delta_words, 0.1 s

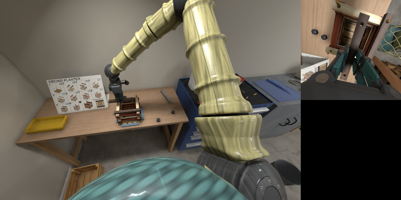R -224 573 565, 0 100 0, 15 0 -99, 21. Base. Head -27 46. Camera 782, 0 72 69, 100 0 0

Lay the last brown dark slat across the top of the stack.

R right 15 down 3 away 30 ccw 1 close 21
